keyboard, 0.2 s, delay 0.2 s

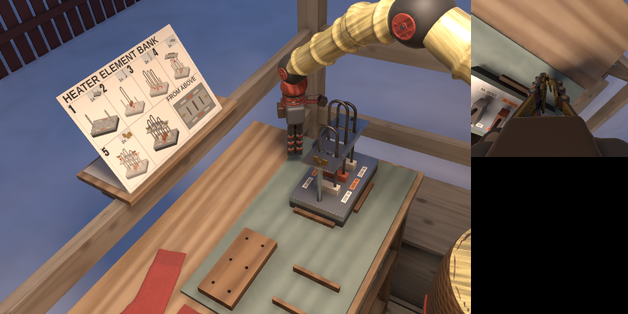R 79 867 1003, -2 100 2, -3 -2 100, 13. Camera 936, -8 66 75, 99 12 0

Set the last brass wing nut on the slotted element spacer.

> d17 r43 s3 i2 e1 j2 x13
